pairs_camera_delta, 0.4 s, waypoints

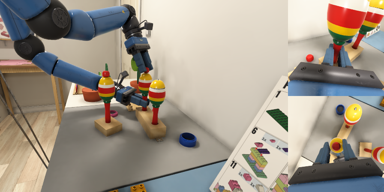R 8 -110 641, 35 94 5, -57 26 -78, 38. L 7 29 689, 88 35 -31, -42 30 -86, 18. Base. Camera 339, 4 -94 -34

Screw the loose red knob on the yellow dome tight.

R: position x=+0 y=+0 z=-1 rotation rx=+9.4 ry=-17.8 rz=+11.1 | L: position x=+0 y=+1 z=+0 grip=-18
